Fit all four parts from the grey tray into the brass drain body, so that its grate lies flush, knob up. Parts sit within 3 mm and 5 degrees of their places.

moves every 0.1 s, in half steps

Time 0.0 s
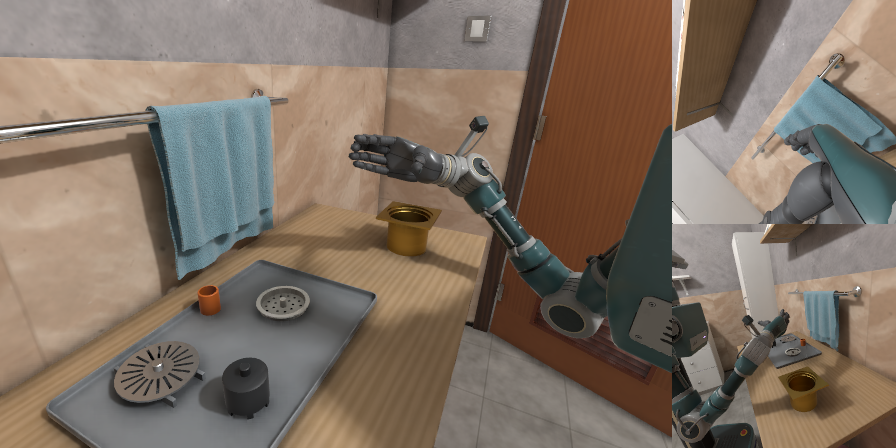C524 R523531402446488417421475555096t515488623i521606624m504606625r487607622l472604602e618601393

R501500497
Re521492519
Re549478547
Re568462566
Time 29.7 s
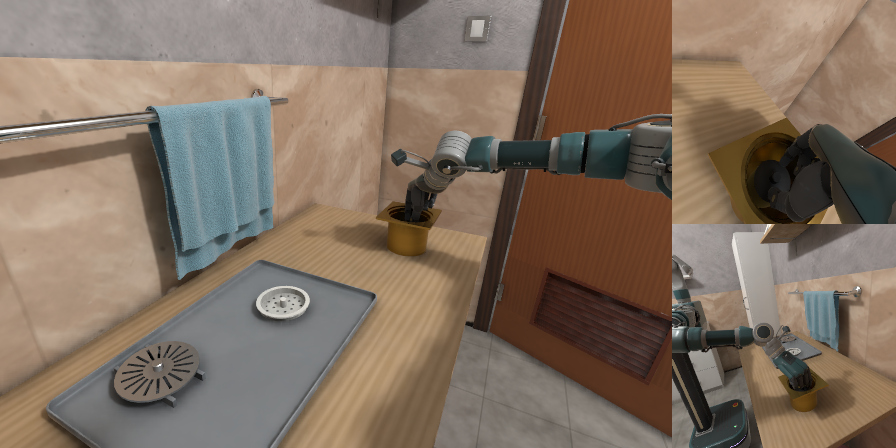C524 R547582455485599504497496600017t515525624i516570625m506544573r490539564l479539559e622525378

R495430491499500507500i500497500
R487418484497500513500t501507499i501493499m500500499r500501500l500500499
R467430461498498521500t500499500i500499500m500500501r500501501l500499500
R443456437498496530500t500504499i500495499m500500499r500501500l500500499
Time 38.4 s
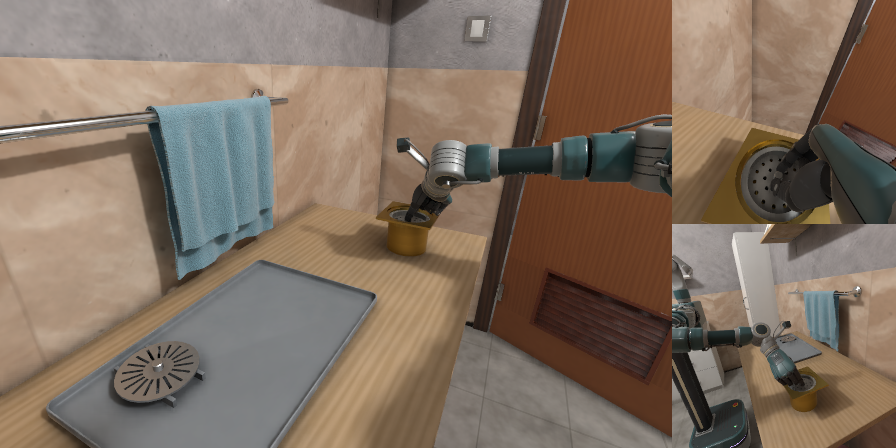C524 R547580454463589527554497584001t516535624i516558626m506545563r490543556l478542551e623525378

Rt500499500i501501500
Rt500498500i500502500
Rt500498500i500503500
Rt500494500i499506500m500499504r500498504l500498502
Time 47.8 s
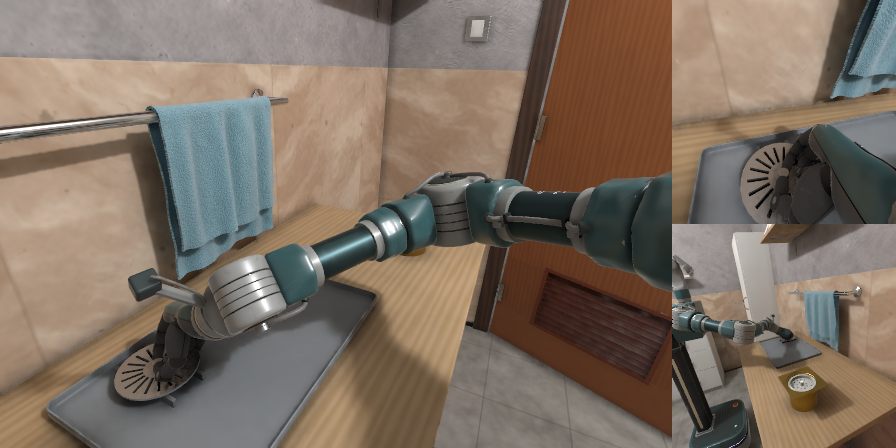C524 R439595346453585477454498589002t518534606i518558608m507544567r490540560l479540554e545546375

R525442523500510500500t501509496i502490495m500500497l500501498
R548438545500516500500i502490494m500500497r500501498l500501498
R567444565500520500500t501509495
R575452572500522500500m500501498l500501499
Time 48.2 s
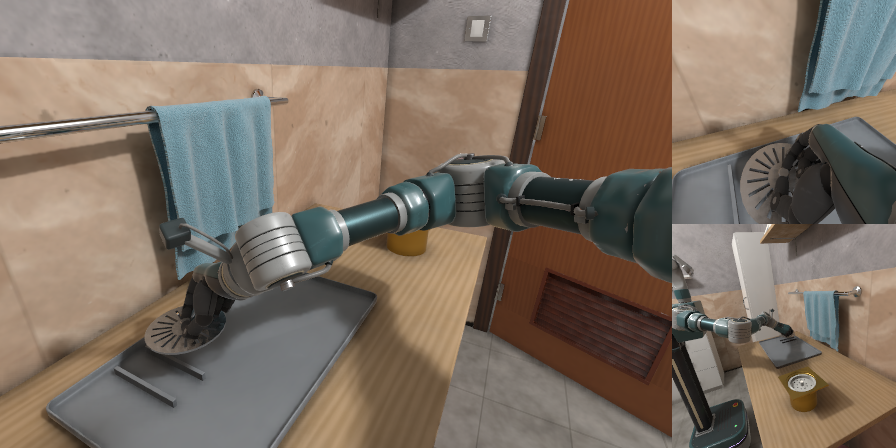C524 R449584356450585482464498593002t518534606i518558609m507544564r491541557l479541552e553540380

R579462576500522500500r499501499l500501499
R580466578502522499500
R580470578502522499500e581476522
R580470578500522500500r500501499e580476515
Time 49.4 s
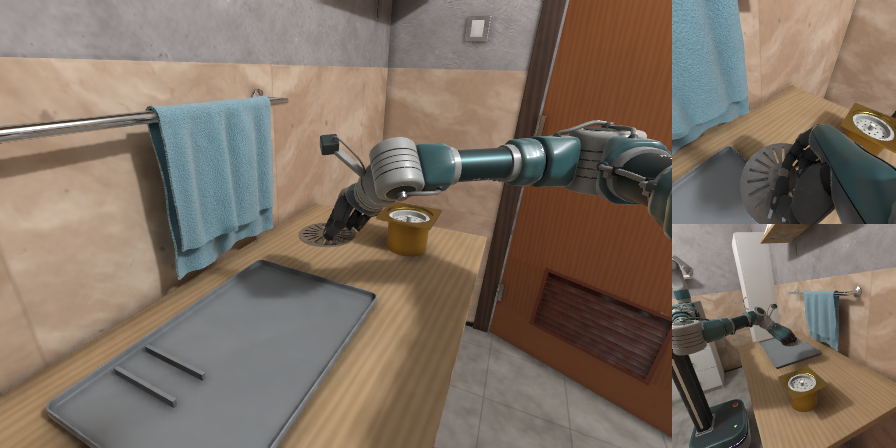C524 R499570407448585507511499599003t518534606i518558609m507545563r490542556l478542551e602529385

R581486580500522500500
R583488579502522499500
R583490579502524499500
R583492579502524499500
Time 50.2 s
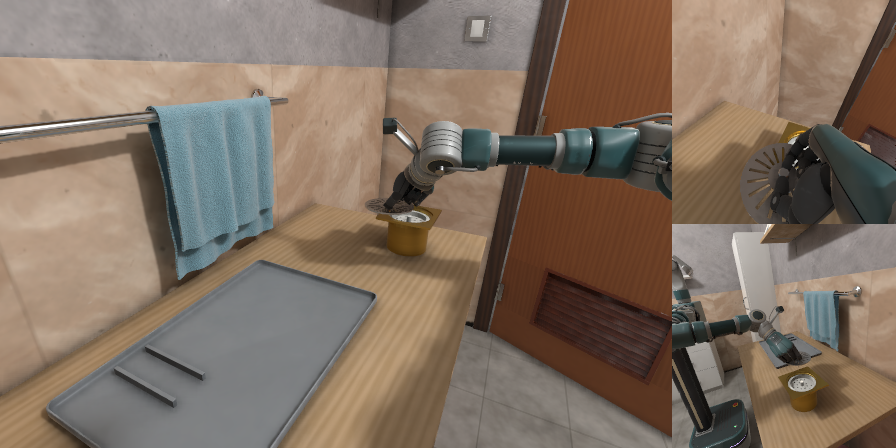C524 R532568442453585522542499591003t518534606i518558609m507545563r490542556l478542551e622525378

R575510572502522499500
R568518562502520499500
R549526542500516500500
R529526526500510500500
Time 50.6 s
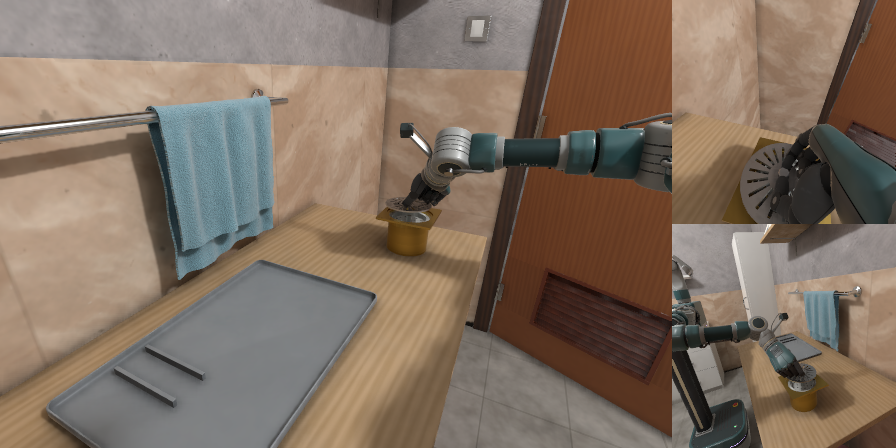C524 R545573454456585528553499585003t518534606i518558609m507545563r490542556l478542551e625524377

R512518510
R503504501502502499500
hold
hold
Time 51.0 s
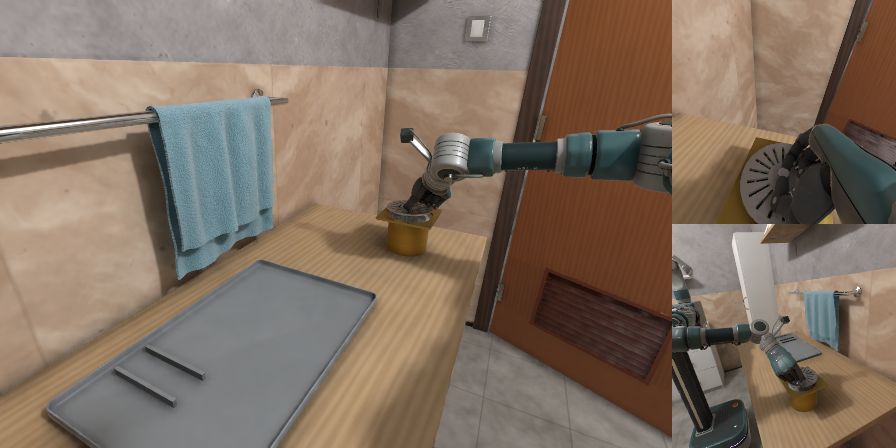C524 R545575455457585529554498584003t518534606i518558609m507545563r490542556l478542551e624525377

hold
hold
hold
R500496496
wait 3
R504502498
R506508499
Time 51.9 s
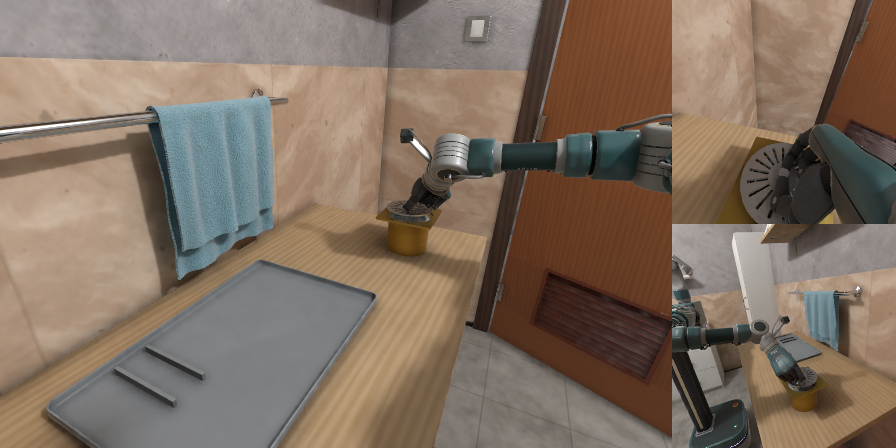C524 R545575455457585529554498584003t518534606i518558609m507545563r490542556l478542551e624525377

R506512499
R504512498
R501512497
R501510497
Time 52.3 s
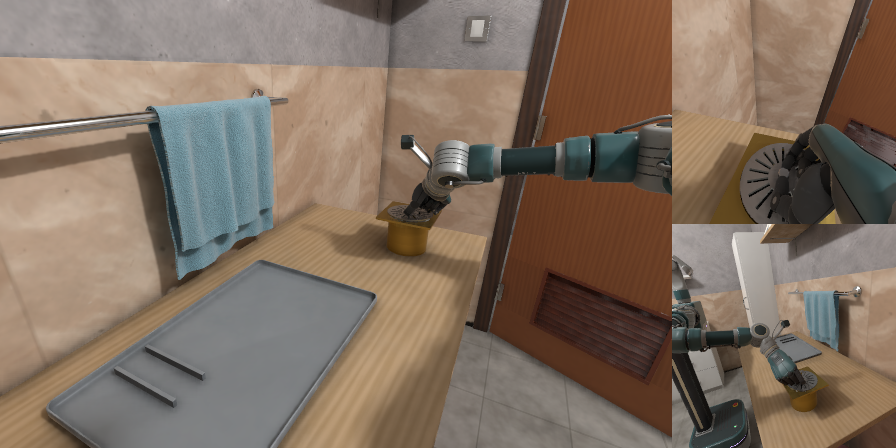C524 R546579455457585529554498584003t518534606i518558609m507545563r490542556l478542551e624525377

R501504497
hold
hold
R501498497t501505498i501495497
Rt499500500i500499500
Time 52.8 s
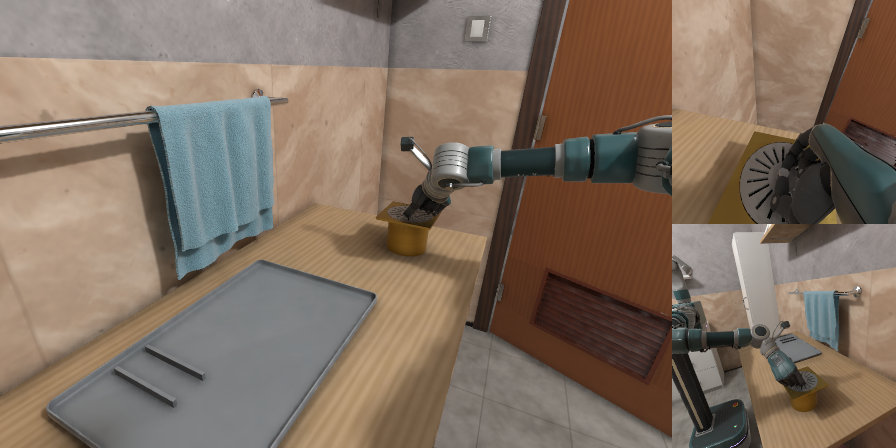C524 R546579455457585529554498584003t518534606i518558608m507545563r490542556l478542551e624525377

Rt500499500i500501500
Rt500498500i500502500
Rt500497500i500502500
Rt500497500i499503500
Rt500496500i499506499m500499504r500500503l501498502
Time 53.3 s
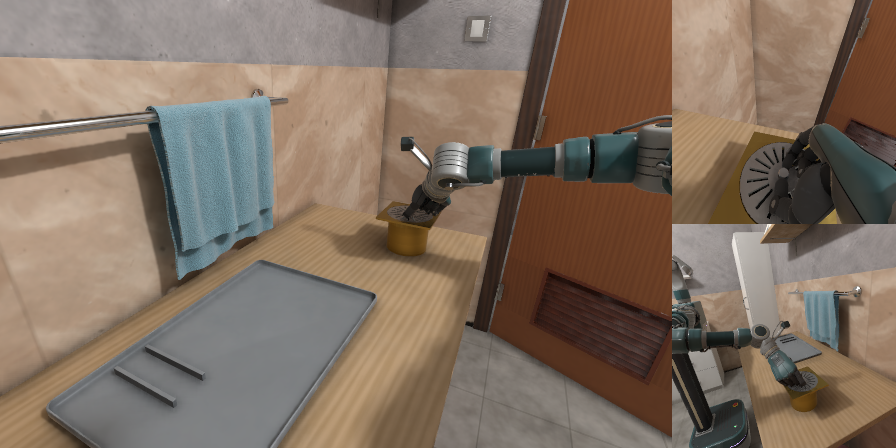C524 R546579455457585529554498584007t518531606i518560609m507545563r490542556l478542551e624525377

Rt500498500i499505499m500500506r500499504l500499503
Ri500503499m500500506r500498508l501498506
Rm500500506l500500504
R501488497m500499505l500499502
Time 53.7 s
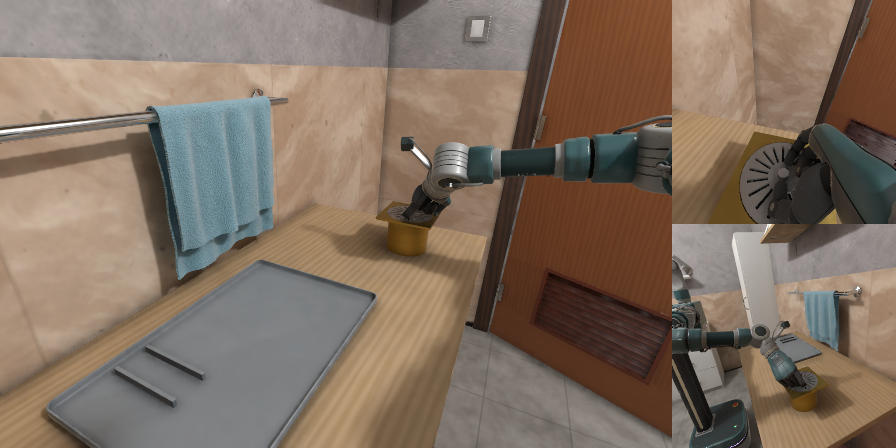C524 R546579455457585529554498584012t518528607i517566608m507544569r490540562l479540555e624525377

R502468495501500502500r500500502l500500502
R505446484503500505500t499494500i499505500m500500502r500500502
R509432464504500507500t499490501i499511500
R516430443505500509500t498490501l500500501
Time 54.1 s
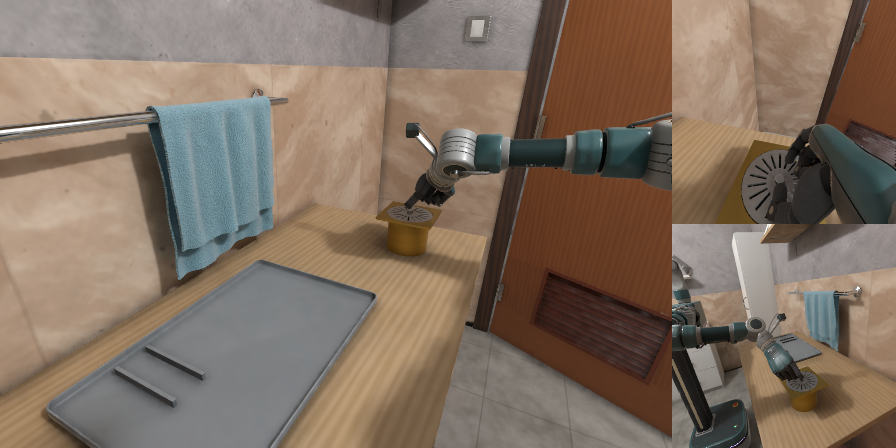C524 R547572454455584530554499584015t517525607i517568608m507543573r490540565l478540558e628523375

R519436427505500511500t498494500i499507500e554490466
R522444419505500511500e554492461
R522452419504500512500t500499499l500499501e553496459
R517462428503500510500
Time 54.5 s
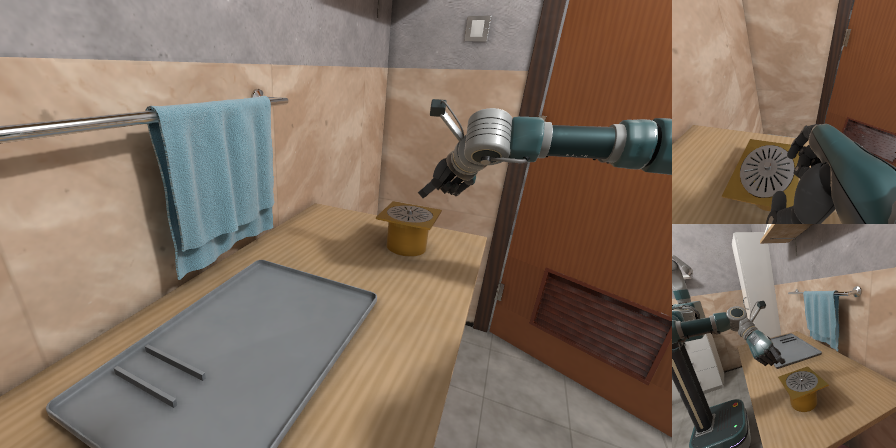C524 R551558437449579534555500584028t515517607i516577608m507544574r490540566l478540559e638521367

R513470446504498507500
R508480467502498504500l501500500
R503488485
R500496496
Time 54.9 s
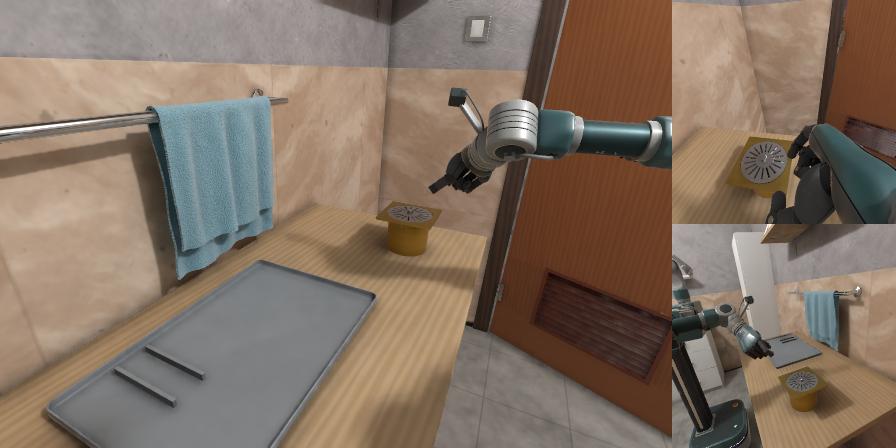C524 R553554430446576535554500584028t516517606i516577608m507544574r490540566l479539559e643521363

Rm500500501
hold
hold
hold
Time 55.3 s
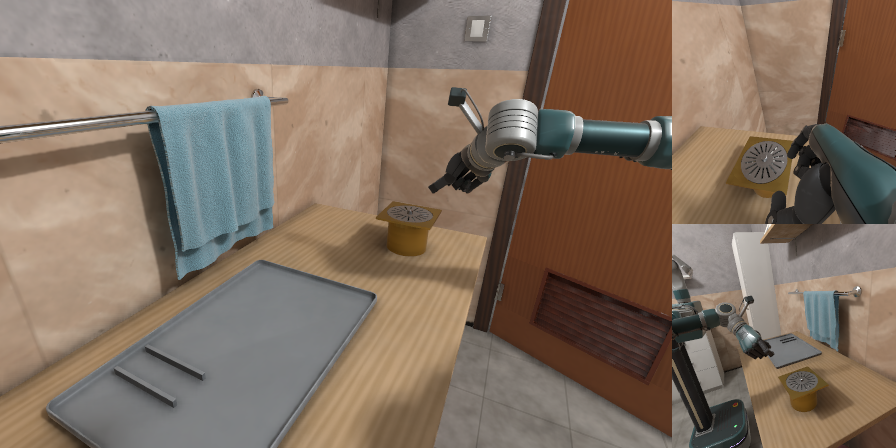C524 R553554430446577534554500584028t516517606i516577608m507543575r490540566l479539559e643521363

hold
hold
hold
hold
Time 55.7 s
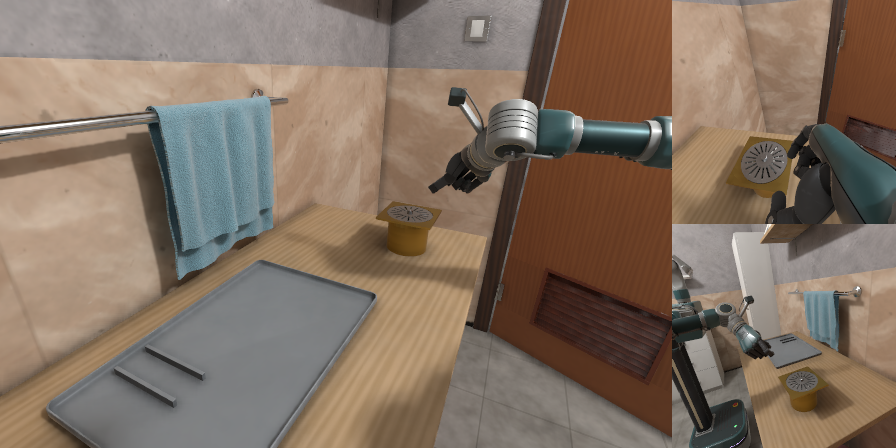C524 R553554430446577534554500584028t516517606i516577608m507544575r490540566l479539559e643521363

done
